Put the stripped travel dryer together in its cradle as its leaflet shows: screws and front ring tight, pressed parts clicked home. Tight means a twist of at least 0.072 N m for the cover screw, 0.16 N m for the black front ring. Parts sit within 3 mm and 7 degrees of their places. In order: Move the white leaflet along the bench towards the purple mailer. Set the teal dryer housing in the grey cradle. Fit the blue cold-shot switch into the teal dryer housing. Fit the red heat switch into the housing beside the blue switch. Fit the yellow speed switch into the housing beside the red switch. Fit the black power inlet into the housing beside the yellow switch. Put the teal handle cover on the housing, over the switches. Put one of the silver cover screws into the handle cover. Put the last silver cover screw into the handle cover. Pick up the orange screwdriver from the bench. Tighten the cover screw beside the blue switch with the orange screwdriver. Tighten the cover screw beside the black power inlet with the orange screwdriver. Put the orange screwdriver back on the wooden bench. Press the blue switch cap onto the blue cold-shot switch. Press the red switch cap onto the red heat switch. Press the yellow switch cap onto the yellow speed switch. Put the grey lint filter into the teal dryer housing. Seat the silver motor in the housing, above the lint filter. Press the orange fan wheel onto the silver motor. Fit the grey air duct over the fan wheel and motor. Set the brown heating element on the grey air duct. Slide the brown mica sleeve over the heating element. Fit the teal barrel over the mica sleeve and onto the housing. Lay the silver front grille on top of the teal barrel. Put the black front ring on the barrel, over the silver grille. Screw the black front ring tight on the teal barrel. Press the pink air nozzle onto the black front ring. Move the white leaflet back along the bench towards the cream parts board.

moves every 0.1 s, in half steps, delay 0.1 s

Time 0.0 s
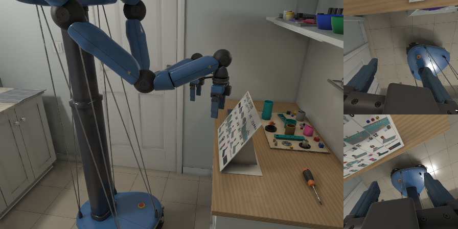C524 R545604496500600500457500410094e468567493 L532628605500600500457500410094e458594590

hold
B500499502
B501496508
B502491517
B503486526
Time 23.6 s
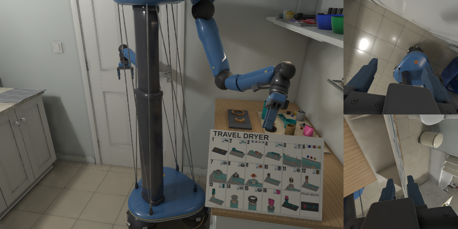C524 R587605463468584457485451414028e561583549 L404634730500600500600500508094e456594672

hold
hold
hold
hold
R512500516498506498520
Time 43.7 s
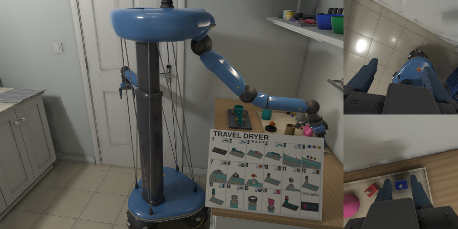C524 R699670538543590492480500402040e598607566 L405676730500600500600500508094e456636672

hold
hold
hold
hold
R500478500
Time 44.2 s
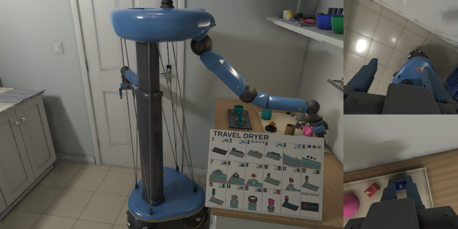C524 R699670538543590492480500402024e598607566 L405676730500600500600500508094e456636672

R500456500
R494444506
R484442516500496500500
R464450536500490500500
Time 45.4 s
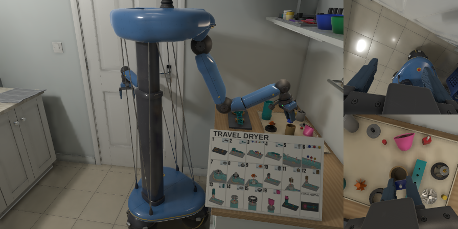C524 R662647575541590517539499408024e567630579 L405676730500600500600500508094e457636672

R406500594500440502500
R404502594502440500500
R404504594502440500500
R402508594500442500500
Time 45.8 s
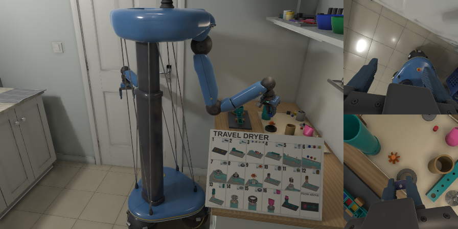C524 R641648595530590532575499434024e554634583 L405676730500600500600500508094e457636672

R402512592500446500500
R404514590502450500500
R406514586502452502500
R416514574500460504500
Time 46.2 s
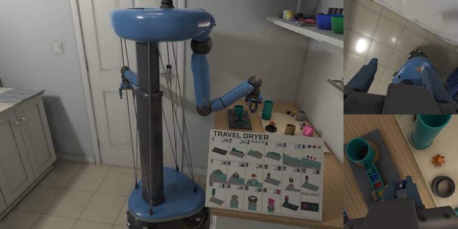C524 R622650612518590540593498463024e543636585 L404676730500600500600500508094e457636672

R432516562500470504500
R454530542502480502500
R474542522502490502500
R488540510500496502500
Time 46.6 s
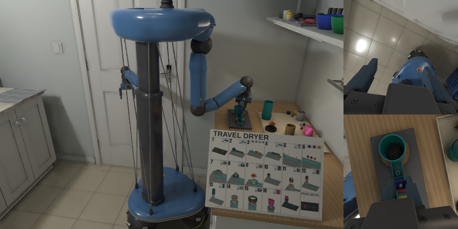C524 R609656624508590543598500482024e533636585 L404676730500600500600500508094e457636672

R498530504500498500500
R500516500
hold
hold
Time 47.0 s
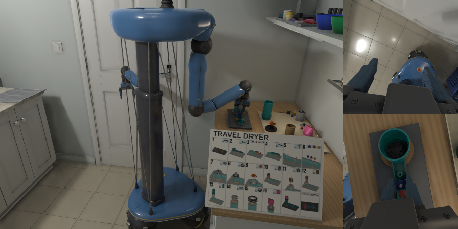C524 R609661625507590543599500483024e531636584 L405676730500600500600500508094e457636672

R502500502514500512500
R502500502528500524500
R504502500520500518500
R502506500
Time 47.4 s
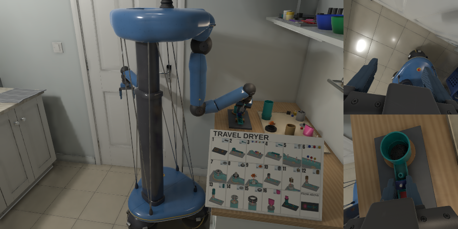C524 R609661625497584554598514484024e535636585 L405676730500600500600500508094e456636672

R500504498
R500504496498500498500
R498508500484500488500
R496510502472500478500
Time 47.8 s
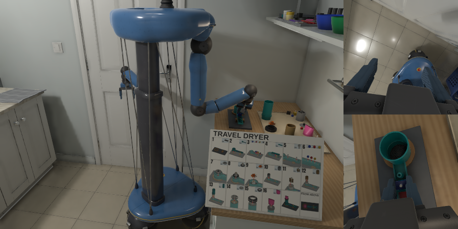C524 R609661625501586551598509483024e534636585 L404676730500600500600500508094e456636672

R498510502480500484500
hold
hold
R500500500
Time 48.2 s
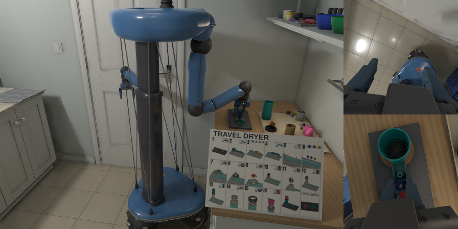C524 R609662625507590544599500483024e531636584 L404676730500600500600500508094e457636672

R500494500498500500500
hold
R500496500
hold
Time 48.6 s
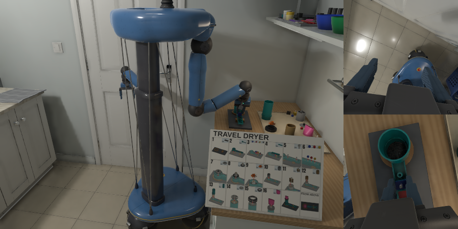C524 R609661625507590543599500483024e531636584 L405676730500600500600500508094e457636672

hold
R502498500514500514500
R502498500528500524500
R502500500520500516500
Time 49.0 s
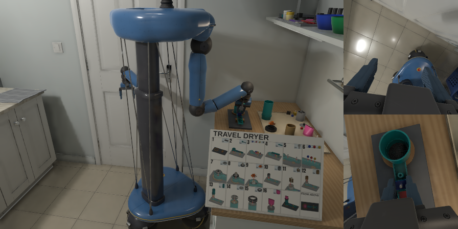C524 R609661625499585552598511484024e534636585 L404676730500600500600500508094e456636672

R502504500506500506500
R500504498
R500502496498500498500
R498506500486500486500
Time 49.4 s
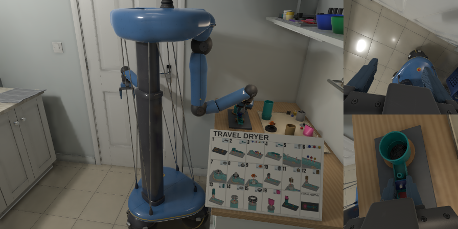C524 R609661624497584554598513484024e535636585 L404676730500600500600500508094e457636672

R498508504474500478500
R498508502480500484500
hold
R500506500
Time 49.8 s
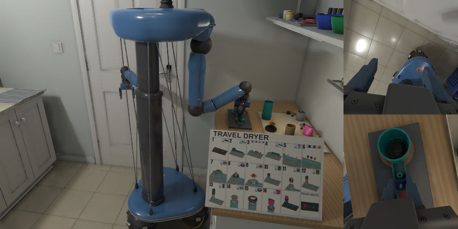C524 R609662625508590543599500483024e531636584 L404676730500600500600500508094e456636672

hold
R500504500498500500500
R500500500
R500494500
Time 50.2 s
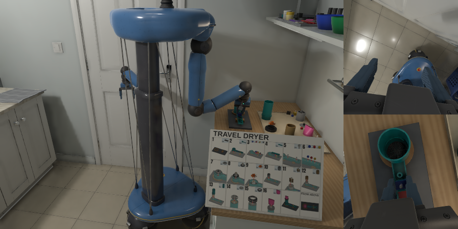C524 R609662625507590543599500483024e531636584 L404676730500600500600500508094e457636672

hold
hold
hold
R500498500516500514500
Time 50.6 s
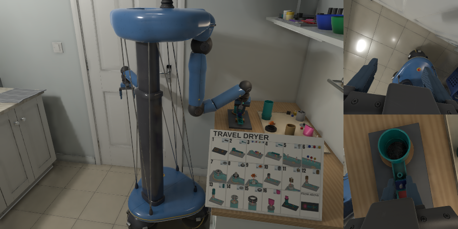C524 R609661625507590543599500483024e531636584 L405676730500600500600500508094e457636672

R502496500528500524500
R504498500520500516500
R502504500506500506500
R500504498
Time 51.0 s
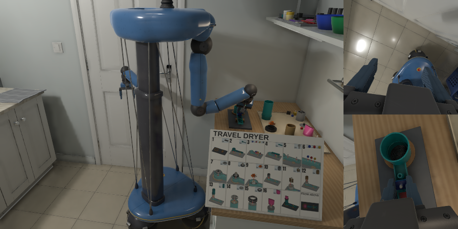C524 R609661625497584555598514484024e535636585 L405676730500600500600500508094e456636672

R500502496498500498500
R498506500484500486500
R496508504474500476500
R498508504480500484500
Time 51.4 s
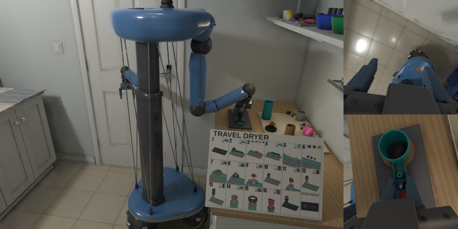C524 R609662625506589545599502483024e532636584 L404676730500600500600500508094e456636672

hold
hold
hold
R500500500
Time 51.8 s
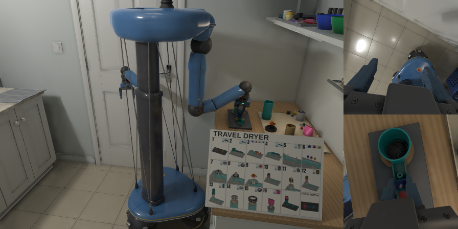C524 R609662625507590543599500483024e531636584 L404676730500600500600500508094e457636672

R500494500
hold
hold
R500498500
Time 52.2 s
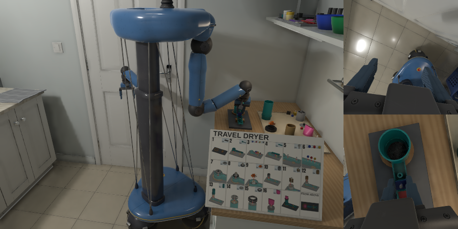C524 R609661625507590542599500483024e531636584 L405676730500600500600500508094e457636672

hold
hold
hold
R500498498514500512500
R502498498528502524500
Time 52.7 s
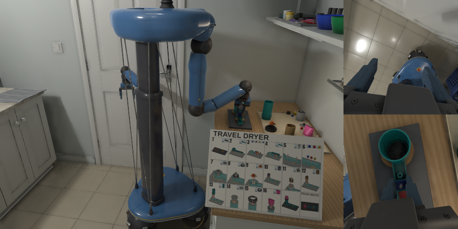C524 R609661625506590544599502483024e533636585 L404676730500600500600500508094e456636672

R502500498520502518500
R502504498506500506500
R500504498
R500502496498500496500
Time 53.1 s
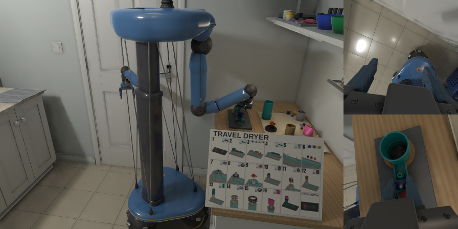C524 R609661625497584554598514483024e535636585 L405676730500600500600500508094e456636672

R498506500486500486500
R498508504474500478500
R498506504480500484500
hold
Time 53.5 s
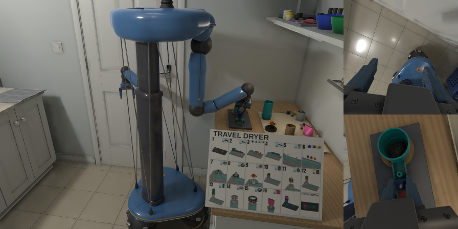C524 R609663625506590543598501483024e531636584 L404676730500600500600500508094e456636672

hold
hold
R500504500
R498508502500500500510
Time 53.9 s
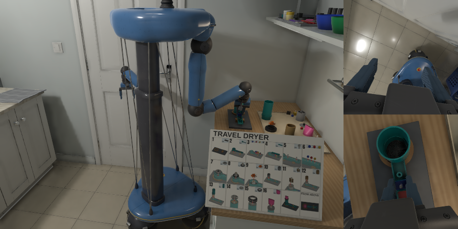C524 R609663625507590543598500482024e531636584 L405676730500600500600500508094e457636672

R498506502500500500508
hold
hold
hold
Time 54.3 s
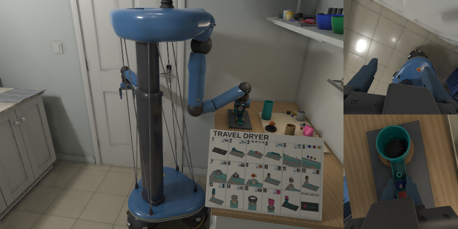C524 R609664625508590543598500482033e530636584 L404676730500600500600500508094e457636672

R500500500
hold
hold
R500478498
R502458498
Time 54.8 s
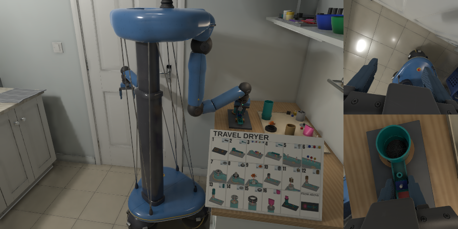C524 R608663625507590543598500482032e531636584 L404676730500600500600500508094e456636672

R514450492500502498500
R530454482500508498504
R554466462500514498500
R578478444502522498500
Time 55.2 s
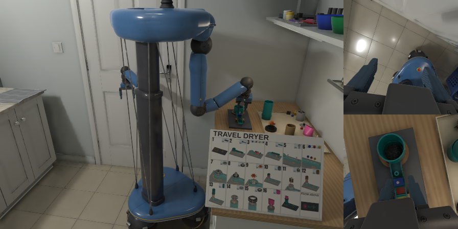C524 R613653622510590542598499478033e539636586 L404676730500600500600500508094e456636672

R596484430502528500500
R606486422500532500500
R608488420498536500500
R608492420498538500500
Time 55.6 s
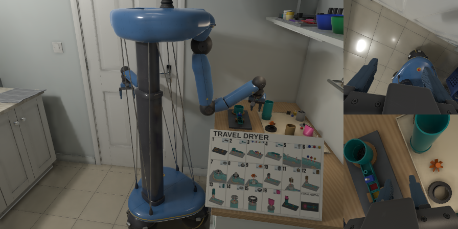C524 R635649606520590540590499457036e555634584 L405676730500600500600500508094e456636672

R606494420500540500500
R606496418500540500500
R608502418498540500500
R608506418498540500500
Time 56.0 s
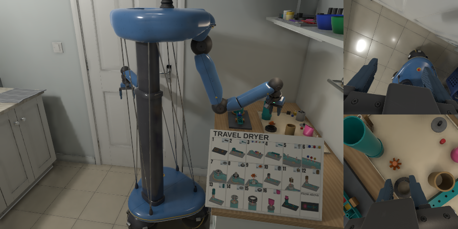C524 R658648588529590533574500433036e572628579 L404676730500600500600500508094e456636672

R606510418500540500500
R604516420500536498500
R604522422498532498500
R600528424498528498500
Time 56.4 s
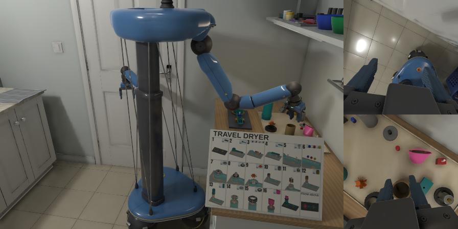C524 R679651572536590525555501417036e583622574 L405676730500600500600500508094e456636672

R586530434498522498500
R568530446498514498500
R548526462500508498500
R530522478500506500500
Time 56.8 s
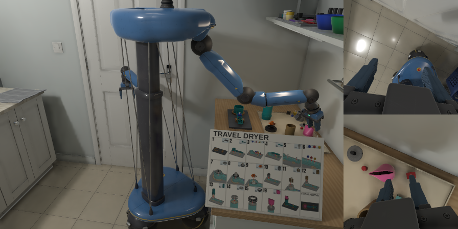C524 R699658557540590518540501408036e600606567 L405676730500600500600500508094e456636672

R514514490
hold
R500500502498500498500
hold
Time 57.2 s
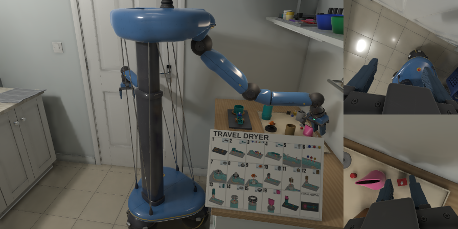C524 R702660554540590517539501408036e601604566 L405676730500600500600500508094e456636672

hold
R502516500500504500500
R504532500500506500500
R502536500500504500500
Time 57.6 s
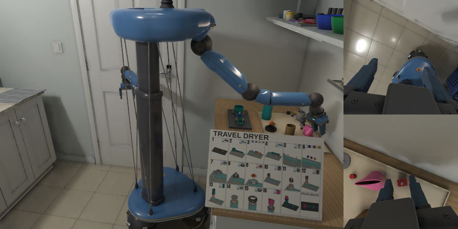C524 R702662555541590516537500407036e601604567 L404676730500600500600500508094e456636672

R500532500500502500500
R498524500
R500514500
hold
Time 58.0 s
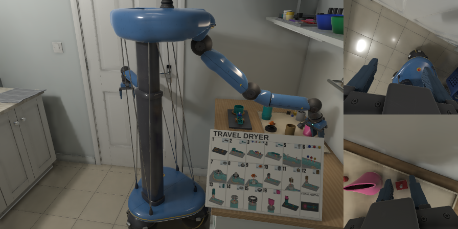C524 R702669555541590516536500407036e602603566 L405676730500600500600500508094e457636672

hold
R498500500
R498500500500500500465
hold
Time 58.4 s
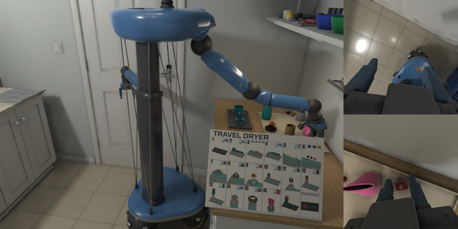C524 R702670555541590516536500407036e602603567 L405676730500600500600500508094e457636672

hold
hold
hold
hold
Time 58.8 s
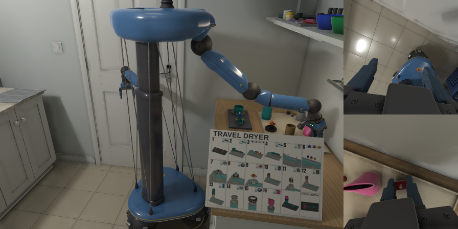C524 R702670555541590516536500407024e602603567 L405676730500600500600500508094e457636672

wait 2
R500478500
R498456500
R492440506
R480434516500498500500
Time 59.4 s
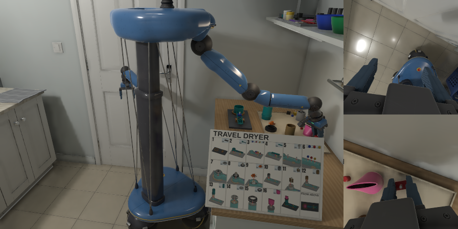C524 R702665555541590515536500407024e601605567 L405676730500600500600500508094e457636672

R454442534500496500500
R428456552500492502500
R408466566500488502500
R396470576502484500500
